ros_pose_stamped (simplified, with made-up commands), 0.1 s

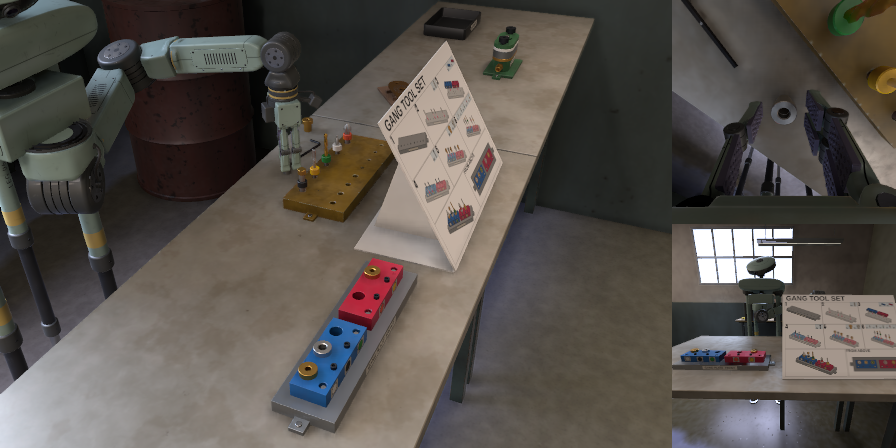R 465 409 41, 0 0 -100, 70 -71 0, 46. Base. Camera 1118 -765 767, -34 75 -56, 91 41 -1
pose: {position: {x: 0.4653, y: 0.4094, z: 0.0411}, orientation: {x: 0.925, y: 0.380, z: 0.000, w: 0.000}}
gripper: {position: 0.0458}
base: {forward: 0.0000, left: 0.0000, turn_left: 0.000}

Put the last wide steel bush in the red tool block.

pose: {position: {x: 0.4652, y: 0.4094, z: 0.0410}, orientation: {x: 0.925, y: 0.380, z: 0.000, w: 0.000}}
gripper: {position: 0.0069}
base: {forward: -0.0001, left: 0.0000, turn_left: 0.000}
